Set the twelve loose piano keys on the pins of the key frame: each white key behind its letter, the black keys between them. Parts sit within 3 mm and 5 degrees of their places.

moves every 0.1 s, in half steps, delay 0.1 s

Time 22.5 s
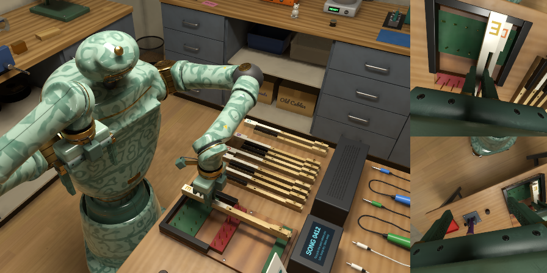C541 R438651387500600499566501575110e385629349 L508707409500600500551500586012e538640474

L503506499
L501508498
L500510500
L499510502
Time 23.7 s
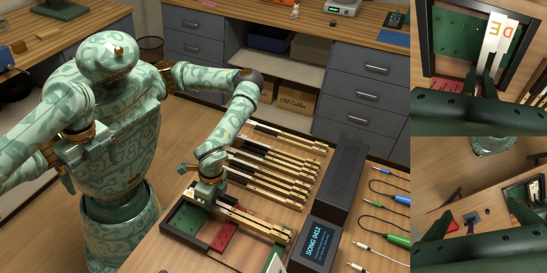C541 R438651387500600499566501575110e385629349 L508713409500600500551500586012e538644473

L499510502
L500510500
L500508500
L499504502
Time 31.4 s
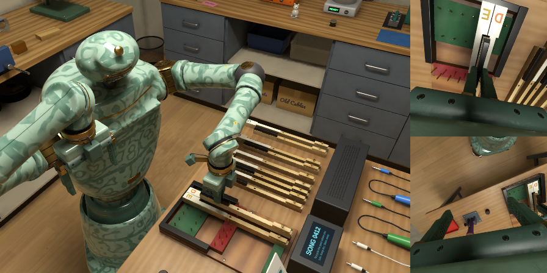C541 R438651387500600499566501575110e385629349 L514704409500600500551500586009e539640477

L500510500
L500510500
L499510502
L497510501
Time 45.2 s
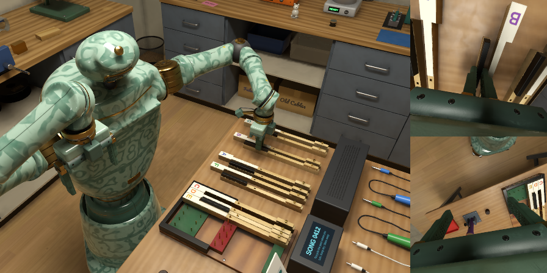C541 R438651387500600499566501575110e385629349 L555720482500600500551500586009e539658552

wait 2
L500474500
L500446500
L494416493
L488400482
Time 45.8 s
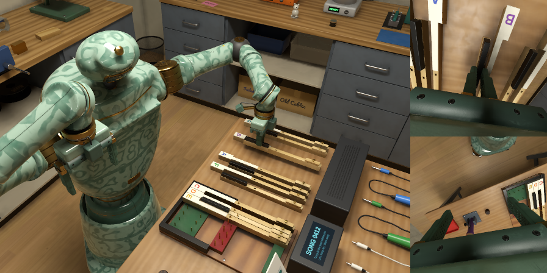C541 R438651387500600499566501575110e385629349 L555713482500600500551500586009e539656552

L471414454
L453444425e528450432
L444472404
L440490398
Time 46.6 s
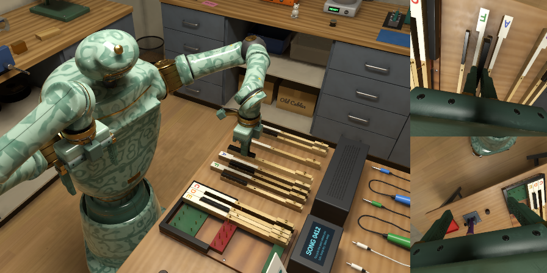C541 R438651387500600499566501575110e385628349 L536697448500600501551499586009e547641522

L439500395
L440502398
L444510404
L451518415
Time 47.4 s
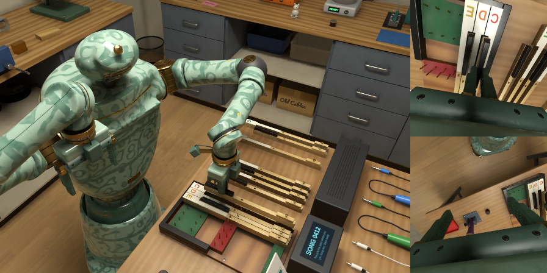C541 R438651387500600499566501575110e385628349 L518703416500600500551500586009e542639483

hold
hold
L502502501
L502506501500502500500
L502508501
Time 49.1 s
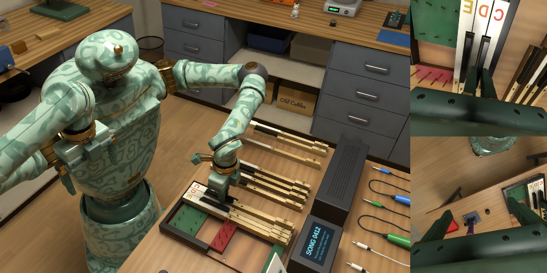C541 R438651387500600499566501575110e385628349 L518711415500600500552500586009e543644483

L500510500
L500508500
hold
hold
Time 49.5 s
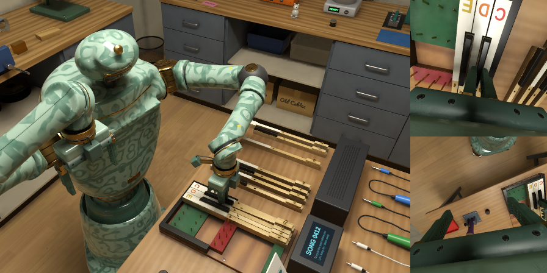C541 R438651387500600499566501575110e385628349 L518713415500600500552500586009e543645482

hold
L500498500500500500510
L500498500500500500505
hold
hold
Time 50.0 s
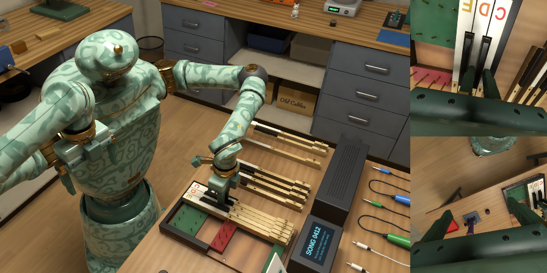C541 R438651387500600499566501575110e385628349 L518713415500600500552500586014e543645482

hold
hold
L502474505
L507450516
L524448553
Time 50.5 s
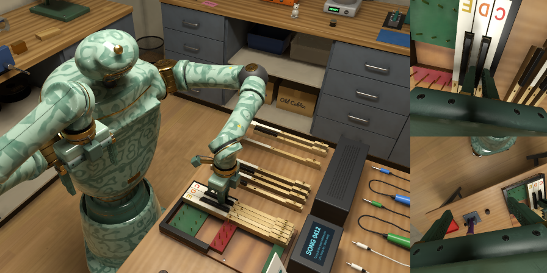C541 R438652387500600499566501575110e385628349 L518711416500600500552500586014e543644483

L544464594500500500514
L556482616
L558496621
L556502620
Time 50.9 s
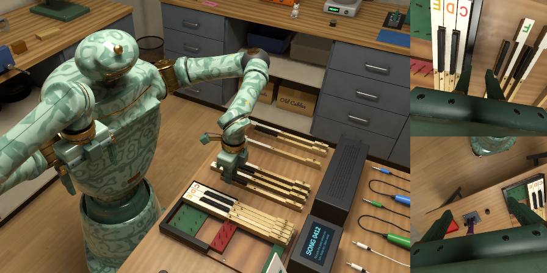C541 R438651387500600499566501575110e385628349 L526703432500600499552501586028e547640501

L557502619
L559502619
L558502621
L558502621
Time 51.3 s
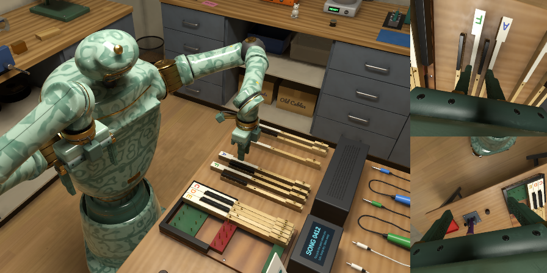C541 R438651387500600499566500575110e385628349 L538703457500600499552501586028e547645529

L557504619
L554516611
L547530595
L531540562
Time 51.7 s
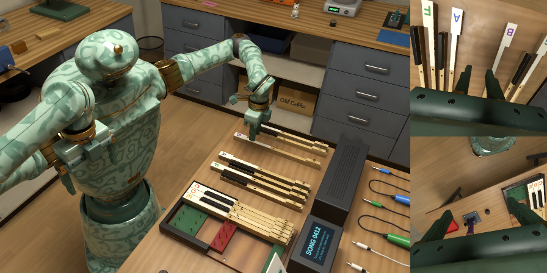C541 R438651387500600499566500575110e385628349 L550705481499600499552501586028e538653553

L514540529
L503526508
hold
hold
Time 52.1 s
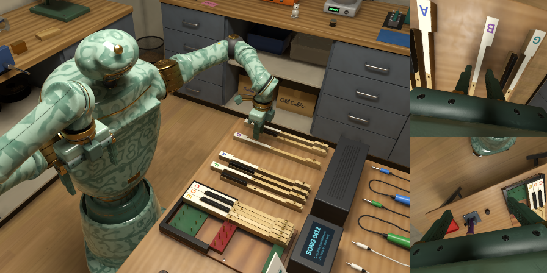C541 R438651387500600499566501575110e385628349 L554712490499600500552500586028e534657559

hold
L499518502
L499536502
L499544502
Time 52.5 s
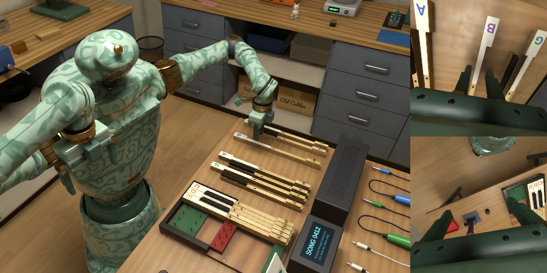C541 R438651387500600499566501575110e385628349 L554715490500600500552500586028e534657559

L499540502
L498532499
L498524499
L500512500
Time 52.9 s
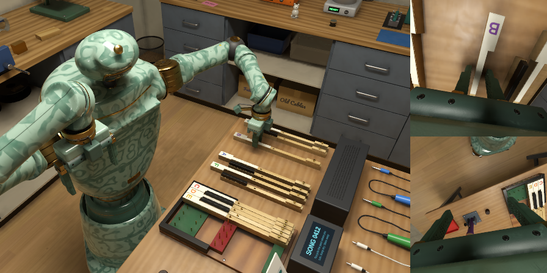C541 R438651387500600499566501575110e385628349 L554723490500600501552500586028e534659559

hold
hold
L499498502498500499472
hold
hold
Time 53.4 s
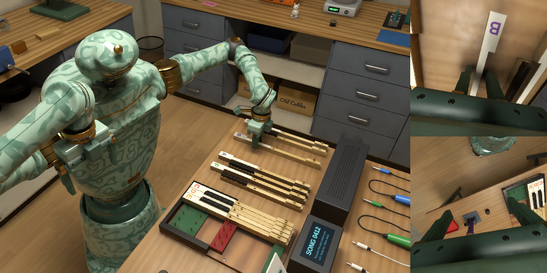C541 R438651387500600499566501575110e385628349 L554724490500600500552500586016e534659559

hold
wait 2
L500474500
L498444499
L492412494
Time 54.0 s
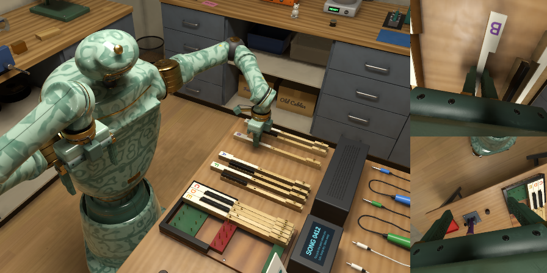C541 R438651387500600499566501575110e385628349 L554722490500600500552500586011e534659559

L481398483
L459416457502500501500
L436446430
L421474413e543456422
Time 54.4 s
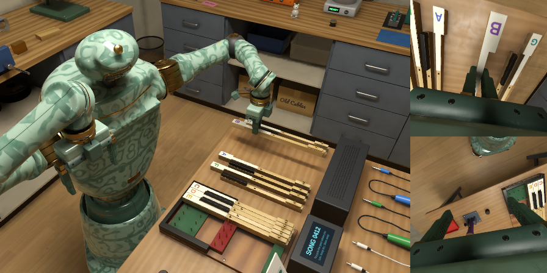C541 R438651387500600499566501575110e385628349 L550704485500600499551501586011e536655556

L416490409500500500500
L416498409
L414500409
L415500407
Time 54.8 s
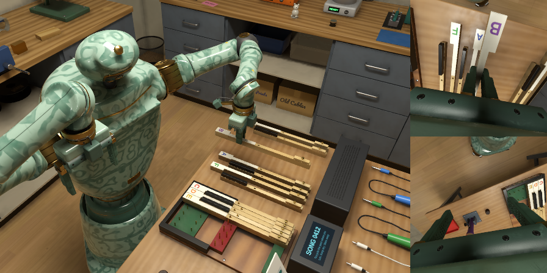C541 R438651387500600499566501575110e385628349 L533700467501600501551499586011e544646538

L418500404
L427500399
L436500394
L445500387
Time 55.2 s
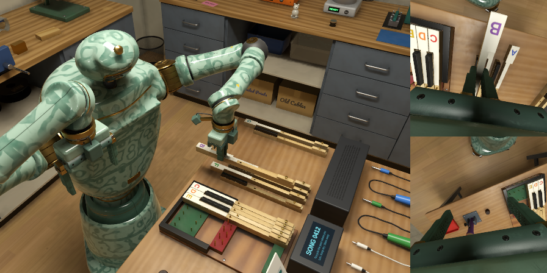C541 R438651387500600499566501575110e385628349 L517700446500600501551499586011e547639511

L453500383
L458498381
L461498380
L461500378
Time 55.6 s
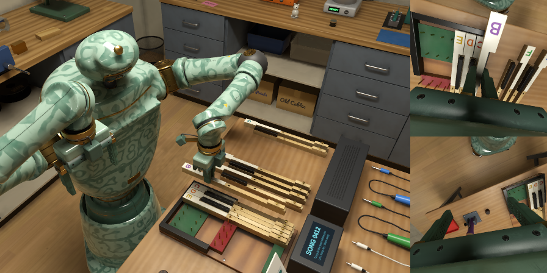C541 R438651387500600499566501575110e385628349 L507700422500600501551499586011e541636485

L461502380
L464508388
L469518403
L479528435
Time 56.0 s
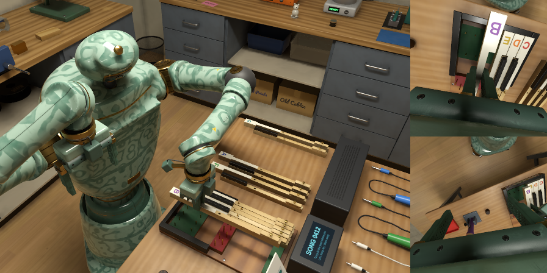C541 R438651387500600499566501575110e385628349 L499701398500600501551499586011e529638463

L490532468
L498522488
hold
hold
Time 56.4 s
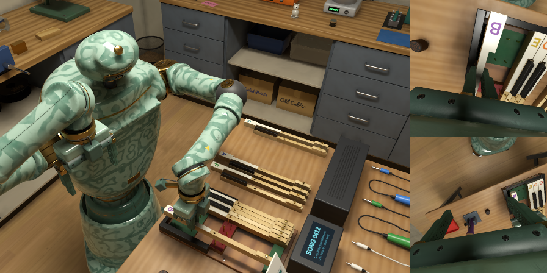C541 R438651387500600499566501575110e385628349 L496707389500600500551500586011e524643455

hold
L500500500
L501502498
L501506498
L501508498
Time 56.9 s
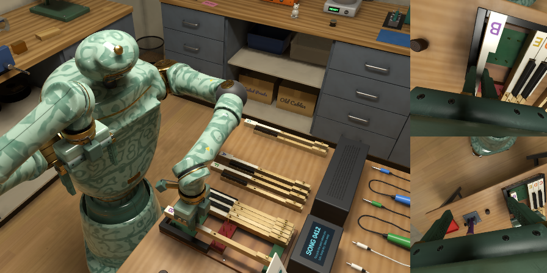C541 R438651387500600499566501575110e385628349 L496707389500600500551500586011e524643455

L500510500
L500510500
L499510502
L499510502
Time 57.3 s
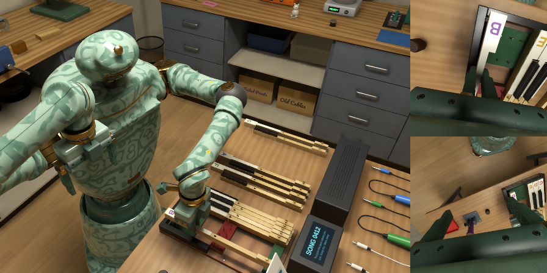C541 R438651387500600499566501575110e385628349 L496710388500600500551500586011e524644455

L500510500
L500508500
L499508502
L499510502
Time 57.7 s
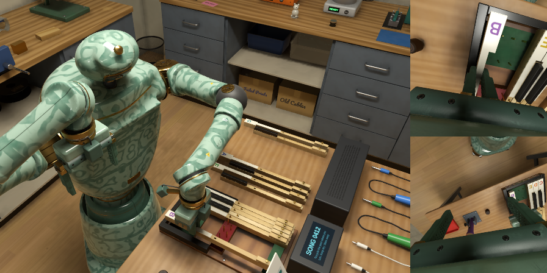C541 R438651387500600499566501575110e385628349 L496712388500600500551500586011e524646454

L500510500
L500510500
L499510502
L499510502
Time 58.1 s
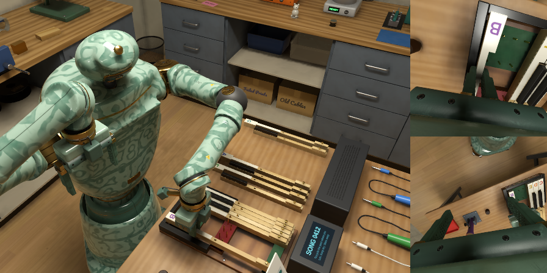C541 R438651387500600499566501575110e385628349 L496714388500600500551500586011e524647454

L500508500
L500504500
hold
hold
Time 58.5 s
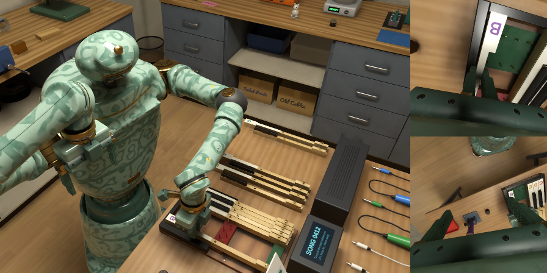C541 R438651387500600499566501575110e385628349 L496716388500600500551500586011e524648454

L499500502500500500510
L499500502500500500505
hold
hold
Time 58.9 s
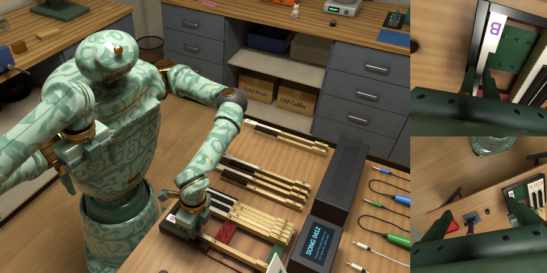C541 R438651387500600499566501575110e385628349 L496716388500600500551500586016e524649454

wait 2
L499472502
L503448508
L521438539
L541446573500500500506
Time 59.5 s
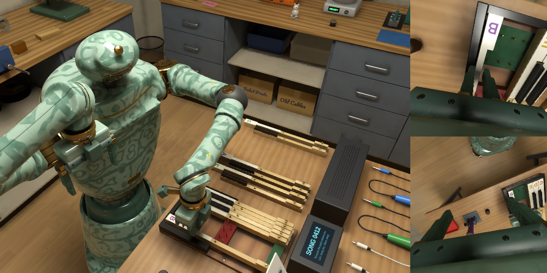C541 R438651387500600499566501575110e385628349 L496711389500600500551500586016e524645455

L555466598e567476590
L561486609
L563498610
L563498610
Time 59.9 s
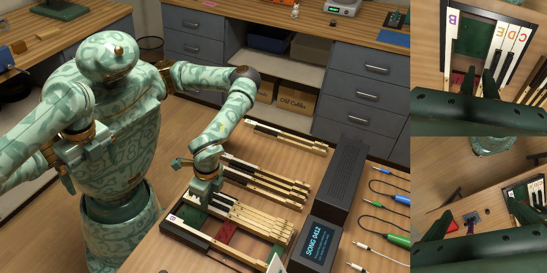C541 R438652387500600499566501575110e385629349 L507704407500600499552501586016e537640473

L562500612
L564500613
L564502613
L562500612
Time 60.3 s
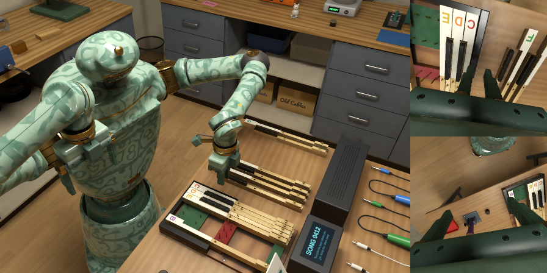C541 R438651387500600499566500575110e385629349 L520703430500600499551501586022e547640498

L562500612
L563500610
L563500610
L564500613
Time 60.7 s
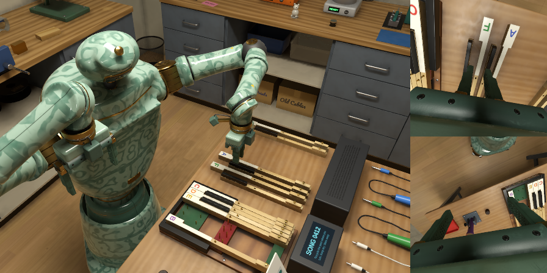C541 R438651387500600499566500575110e385629349 L534703453500600499551501586022e548644525

L564500613
L563502610
L563502610
L565500611
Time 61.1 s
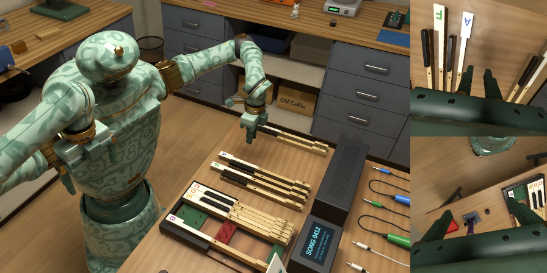C541 R438651387500600499566501575110e385629349 L547703476500600499551501586022e540652549

L565500611
L563504610
L560516602
L550530588
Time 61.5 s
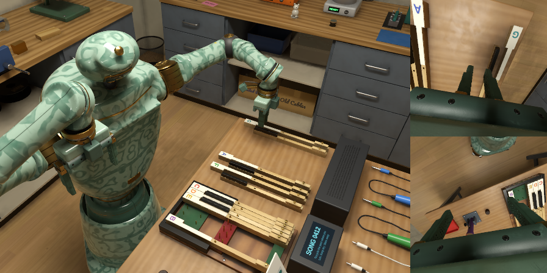C541 R438651387500600499566501575110e385629349 L560704499499600499551501586022e530659564

L533538557
L515538526
L505526509
hold
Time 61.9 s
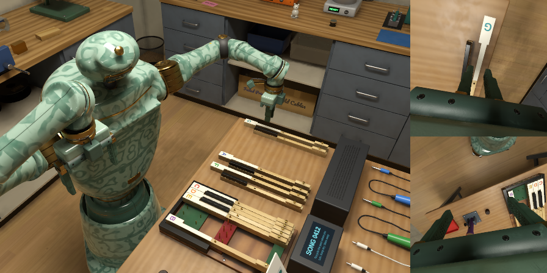C541 R438651387500600499566501575110e385629349 L567711512499600500552500586022e525662569

hold
hold
L498516499
L496534500
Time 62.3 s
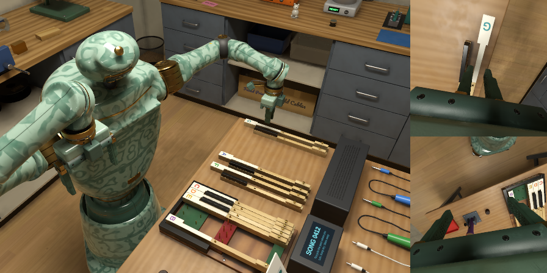C541 R438651387500600499566501575110e385629349 L568712512500600500551500586022e524662570

L496542500
L498540499
L500534500499500497500
L500524500
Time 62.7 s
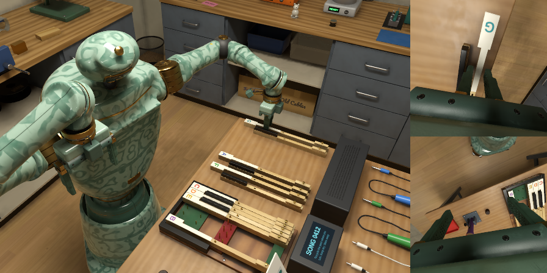C541 R438651387500600499566501575110e385629349 L567721512500600501551500586022e524663570

hold
L500502500
hold
L497500501500500500478
